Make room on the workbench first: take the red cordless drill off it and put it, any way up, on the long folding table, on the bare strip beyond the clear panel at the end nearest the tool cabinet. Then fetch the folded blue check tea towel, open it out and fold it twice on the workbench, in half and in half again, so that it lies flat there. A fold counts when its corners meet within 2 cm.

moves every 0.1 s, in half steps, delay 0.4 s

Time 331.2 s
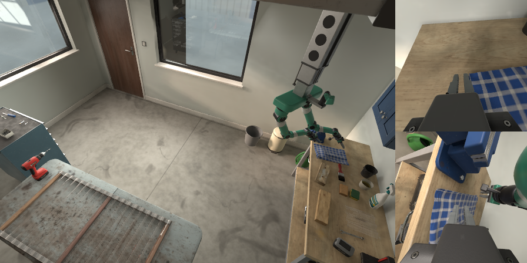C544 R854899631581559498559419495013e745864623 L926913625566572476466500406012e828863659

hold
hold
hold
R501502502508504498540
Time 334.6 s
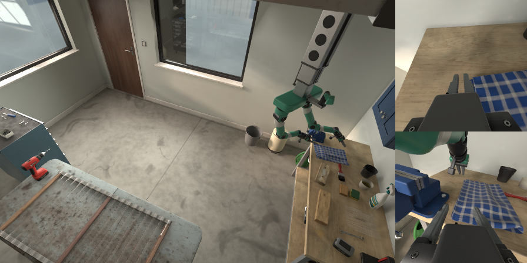C544 R848905636592537486486498401060e735869626 L928910627567571476467500406012e829863660

hold
R497502482501502504460
R496502462503502510460
R493502432504504514460
R489502410505506517460
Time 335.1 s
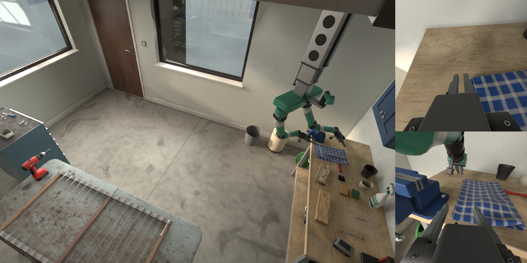C544 R848905636592537486484500401060e735869626 L928910627567571476467500406012e829863660

R487502394506506521472
R486500384504506524500
R485500380505506526500
R486502382504506524500
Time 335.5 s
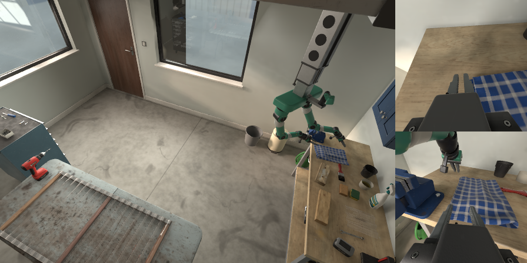C544 R848905629590542485483500401034e734869624 L928910627567571476467500406012e829863660

R487502394504506522500
R489506408503506518500
R490512428
R492516446502504506500
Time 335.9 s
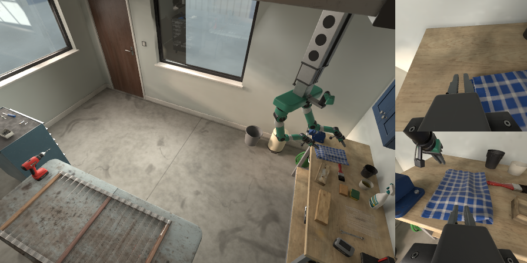C544 R845906608582555483479501402014e734870617 L928910627567571476466500406012e829863660

R493514467
R498508484
hold
hold
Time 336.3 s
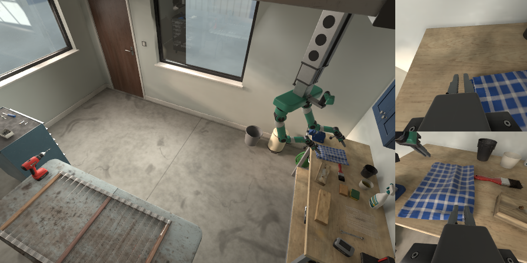C544 R843907594577561482477500403014e735869613 L928910627567571476467500406012e829863660

hold
R500510500
R500520500
R501526502
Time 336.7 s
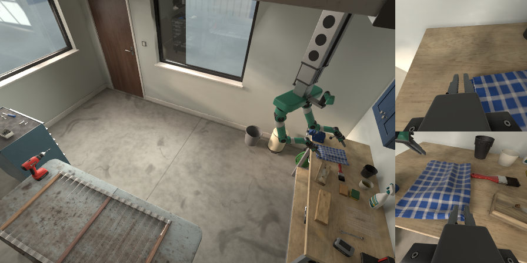C544 R843908592577562481476501403014e736869612 L928910627567571476467500406012e829863660

R502524506
R503524510
R503520512
R504514507
R501508504
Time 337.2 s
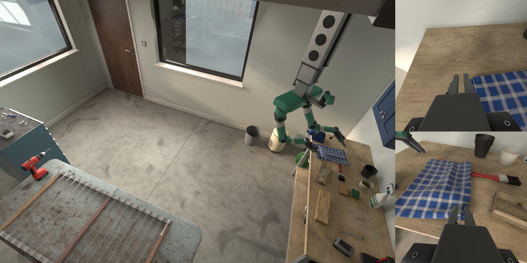C544 R843911592577562481476500403014e736869612 L928910627567571476467500406012e829863660

hold
hold
hold
R502502499
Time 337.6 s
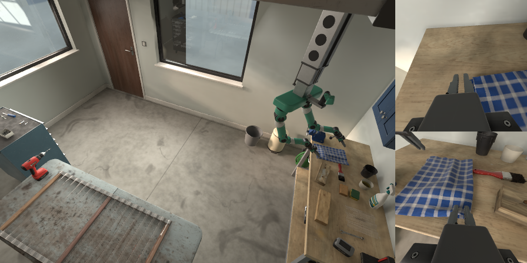C544 R844914594577562481476500403014e736869613 L928910627567571476467500406012e829863660

R502506501
R502508501
R501508502
R501508502501498502500
R501510502
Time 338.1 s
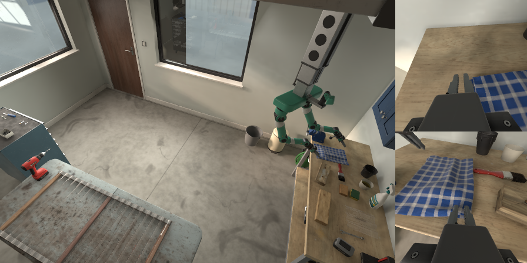C544 R844915594577562481476500403014e736869613 L928910627567571476467500406012e829863660

R500510500
R500508500500500500500
R500506500
hold
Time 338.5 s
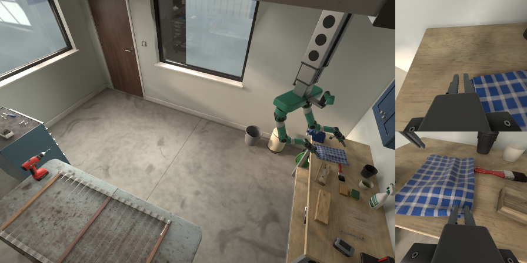C544 R844916594576562482476500403014e737868613 L928910627567571476467500406012e829863660

hold
hold
R500494500
R498488501
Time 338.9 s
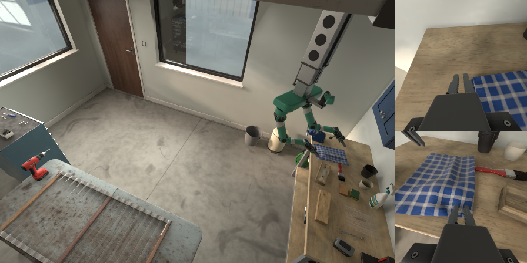C544 R844917595576562482477500403014e737868613 L928910627567571476467500406012e829863660

R498480501
R498476501
R498472501
R496466501
R494462502
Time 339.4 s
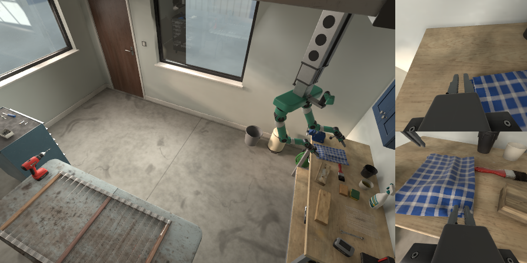C544 R844916595576562482476500403014e737868613 L928910627567571476467500406012e829863660

R494462502
R497474503
R499486502
hold
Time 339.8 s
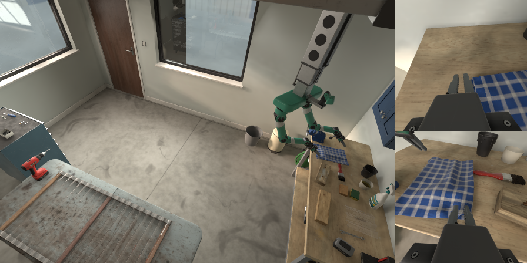C544 R844911595576562482476500403014e736869613 L928910627567571476467500406012e829863660

hold
hold
R492488510499498496540 L495486497499500496540
R483474523498496492540 L488470495497502490540
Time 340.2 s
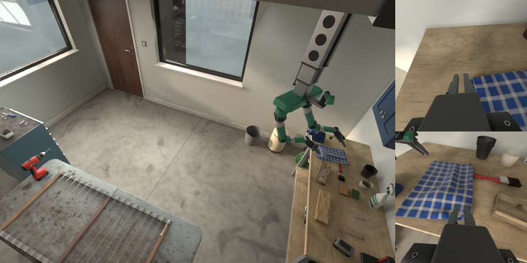C544 R843907595576562482476500403014e735869613 L928910627567571476467500406012e829862660

R471456541497492488540 L481448490494502485540
R462444553498490484540 L474434488493504479540
R458432562497488480540 L472422487490504476534
R454428568496488478500 L469416485489504474500
R454428568496488478500 L469418485489502474500
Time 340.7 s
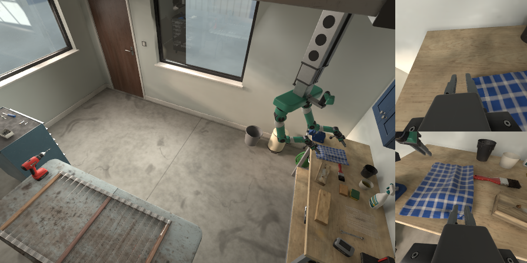C544 R841904598579559483478500402029e732870614 L926906626569568475466500406036e826864660

R456434563497488480500 L471422485491502473500
R466444552498490484500 L476436488492502477500
R475458539499492488500 L481450490494502483500
R486474524 L490468494
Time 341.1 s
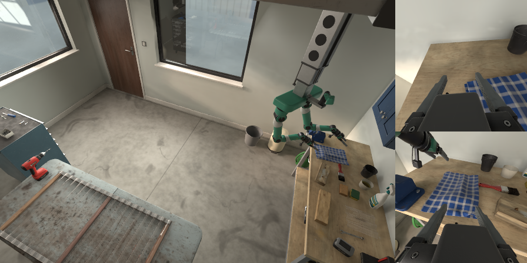C544 R834894607585551486484501401069e724873616 L922894624576558471464500407070e820868662

L495484497
R497496505499498498500
hold
hold
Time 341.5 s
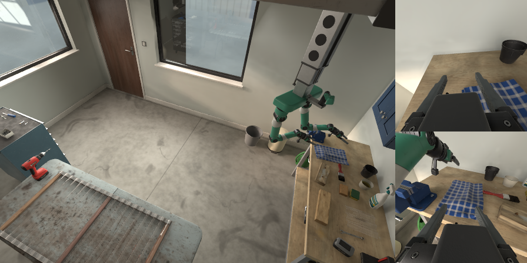C544 R829885616590543490489500401069e715874617 L918884622582547468463500407070e813870663

hold
hold
hold
hold
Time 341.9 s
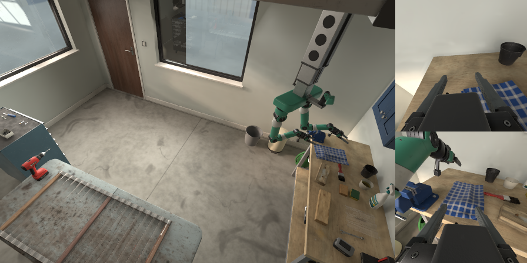C544 R828884617590542491490500400069e714874617 L918883622583546467463500407070e812871663

hold
hold
hold
hold
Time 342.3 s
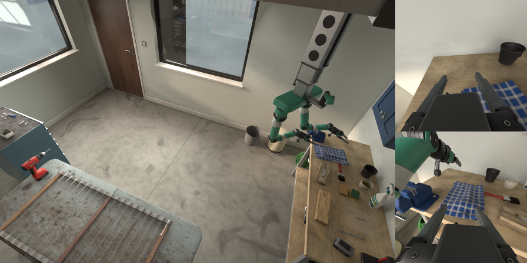C544 R828884617590542491490500400069e714874617 L918883622583546467463500407070e812871663

hold
hold
hold
hold
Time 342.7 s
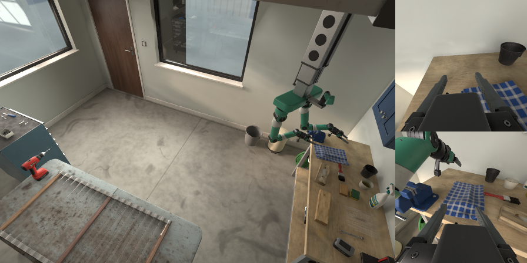C544 R828884617590542491490500400069e714874617 L918883622583546467463500407070e812871663

done
